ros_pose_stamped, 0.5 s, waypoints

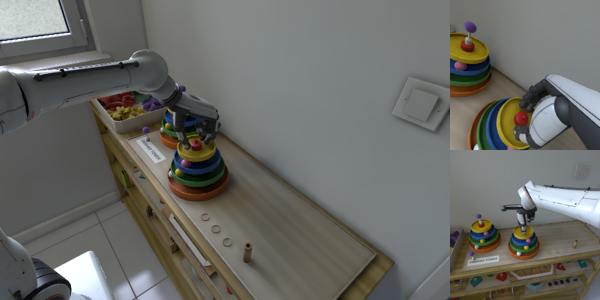R 570 181 173, -1 -1 -100, 100 -2 -1, 43, tips 21 35 176, 33 99 178, 9 99 178, -14 58 92, -31 56 83. Base. Camera 215 -412 663, 50 62 -61, 79 -61 2
pose: {position: {x: 0.5695, y: 0.1808, z: 0.1732}, orientation: {x: 0.715, y: 0.699, z: -0.006, w: 0.000}}
gripper: {position: 0.0430}
thumb: {thumb_x: 0.0209, thumb_y: 0.0345, thumb_z: 0.1765}
index: {index_x: 0.0334, index_y: 0.0987, index_z: 0.1784}
middle: {middle_x: 0.0090, middle_y: 0.0990, middle_z: 0.1777}
ring: {ring_x: -0.0142, ring_y: 0.0579, ring_z: 0.0917}
little: {little_x: -0.0310, little_y: 0.0563, little_z: 0.0829}
base: {forward: 0.0000, left: 0.0000, turn_left: 0.000}

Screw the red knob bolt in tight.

pose: {position: {x: 0.5697, y: 0.1802, z: 0.1749}, orientation: {x: 0.508, y: 0.862, z: -0.001, w: 0.003}}
gripper: {position: 0.0436}
thumb: {thumb_x: 0.0210, thumb_y: 0.0344, thumb_z: 0.1765}
index: {index_x: 0.0334, index_y: 0.0988, index_z: 0.1784}
middle: {middle_x: 0.0090, middle_y: 0.0993, middle_z: 0.1777}
ring: {ring_x: -0.0142, ring_y: 0.0574, ring_z: 0.0937}
little: {little_x: -0.0298, little_y: 0.0553, little_z: 0.0842}
base: {forward: -0.0001, left: 0.0000, turn_left: 0.000}
